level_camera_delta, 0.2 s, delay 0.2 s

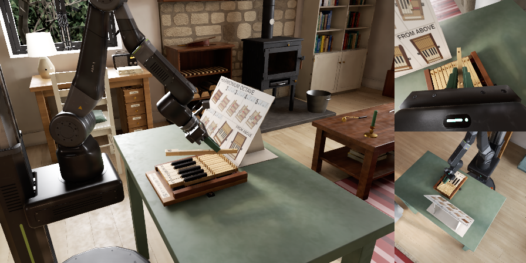R 53 464 947, 67 74 8, 13 0 -99, 11. Base. Camera 581, -1 39 92, 100 3 0

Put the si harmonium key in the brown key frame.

R511514448502473495489 B500500500
